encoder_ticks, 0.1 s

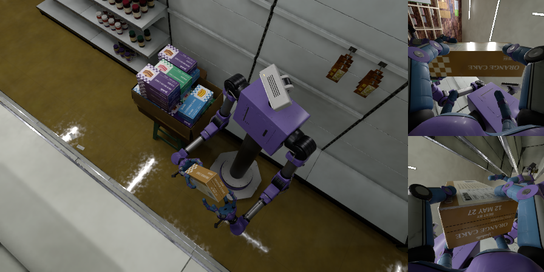R joints 5 0 75 -93 114 -90, 506 -40 999, 5 82 57, -72 43 -55, 116, tips 0 -69 179, 67 -2 178, -2 66 179, -66 3 178. L joints 5 10 75 -84 118 -94, 497 129 1007, 4 -81 59, 69 45 57, 153, tips 0 86 179, 86 0 179, 0 -86 179, -86 0 179. Camera 803 264 2510, -31 -29 -91, -76 65 5
2109,2049,2897,994,3345,1025,116,0,-69,179,67,-2,178,-2,66,179,-66,3,178,2101,2159,2898,1087,3396,982,153,0,86,179,86,0,179,0,-86,179,-86,0,179

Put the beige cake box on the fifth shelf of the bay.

2121,2056,2910,995,3338,1047,101,0,-59,178,50,11,175,10,49,176,-49,-11,174,2104,2174,2898,1096,3399,983,153,0,86,179,86,0,179,0,-86,179,-85,0,179
